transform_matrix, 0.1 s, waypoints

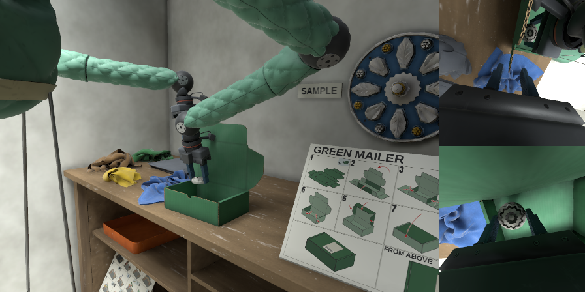R 721 -208 97, 23 -11 -97, -44 -90 0, 56. L 809 -141 240, -8 -16 -98, -90 45 0, 36. Base. Camera -294 -523 379, 96 23 -15, 23 -97 1
right matrix: 0.866 -0.445 0.230 0.721 -0.430 -0.896 -0.112 -0.208 0.256 -0.002 -0.967 0.097; gripper: 0.056
left matrix: -0.438 -0.895 -0.079 0.809 -0.882 0.445 -0.155 -0.141 0.174 0.001 -0.985 0.240; gripper: 0.036
base: 0.000 0.000 0.000

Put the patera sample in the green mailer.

right matrix: 0.866 -0.442 0.233 0.731 -0.426 -0.897 -0.117 -0.207 0.260 0.003 -0.965 0.046; gripper: 0.048
left matrix: -0.438 -0.895 -0.079 0.809 -0.882 0.445 -0.155 -0.141 0.174 0.002 -0.985 0.239
